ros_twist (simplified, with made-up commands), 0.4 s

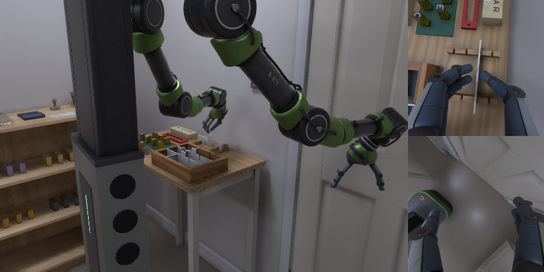R 653 -212 116, 13 10 -99, 78 -63 4, 126, tips 0 -75 146, 12 74 147, -12 74 147. L 589 609 110, -13 48 -86, 99 16 -6, 13, tips 0 16 145, 12 -14 146, -12 -14 146. Base. Camera -355 -880 639, 50 81 -31, 85 -52 0

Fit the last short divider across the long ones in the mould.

right_twist: {linear: {x: 0.000, y: 0.000, z: 0.000}, angular: {x: 0.00, y: 0.00, z: 0.00}}
right_gripper: {position: 0.126}
right_thumb: {thumb_x: 0.000, thumb_y: 0.000, thumb_z: 0.000}
right_index: {index_x: 0.000, index_y: 0.000, index_z: 0.000}
right_middle: {middle_x: 0.000, middle_y: 0.000, middle_z: 0.000}
left_twist: {linear: {x: 0.002, y: 0.003, z: -0.001}, angular: {x: 0.00, y: 0.00, z: 0.02}}
left_gripper: {position: 0.013}
left_thumb: {thumb_x: 0.000, thumb_y: 0.000, thumb_z: 0.000}
left_index: {index_x: 0.000, index_y: 0.000, index_z: 0.000}
left_middle: {middle_x: 0.000, middle_y: 0.000, middle_z: 0.000}
cmd_vel: {linear: {x: 0.000, y: 0.000}, angular: {z: 0.000}}
